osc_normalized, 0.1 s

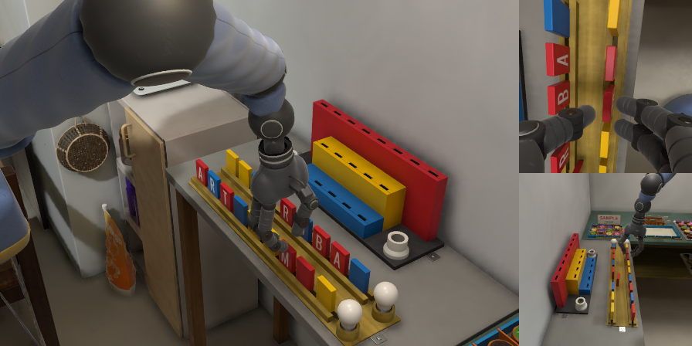R 476 -566 99, 15 -3 -99, -96 25 -15, 22, tips 0 -23 176, 15 21 178, -15 21 178. Camera -241 -1166 841, 61 57 -54, 68 -73 0

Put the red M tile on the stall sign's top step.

[0.006, -0.002, -0.063, -0.005, 0.005, 0.000, 0.73, 0.000, 0.009, 0.000, 0.000, -0.015, 0.002, 0.000, -0.015, 0.002]
